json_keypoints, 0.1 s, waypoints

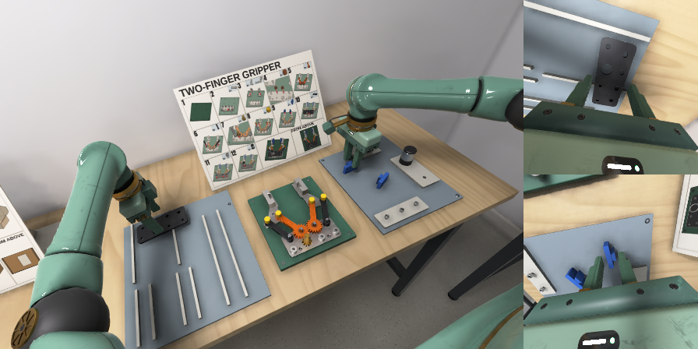R 566 -218 43, 1 1 -100, 100 4 1, 27. L 624 336 43, 0 -11 -99, 100 0 0, 64. Base. Camera 161 178 556, 67 -20 -72, -39 -92 -10
{"right": {"points": [565.0, -218.8, 163.3, 543.0, -219.0, 43.0, 589.7, -217.0, 43.6]}, "left": {"points": [624.2, 348.8, 162.0, 666.2, 336.0, 42.7, 582.5, 336.0, 42.6]}, "base": [0.0, 0.0, 0.000]}

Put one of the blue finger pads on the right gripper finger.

{"right": {"points": [566.1, -219.4, 157.0, 543.8, -219.0, 36.8, 590.6, -217.2, 37.2]}, "left": {"points": [624.6, 348.9, 161.6, 666.5, 336.9, 42.2, 582.8, 335.6, 42.3]}, "base": [-0.1, 0.5, 0.000]}
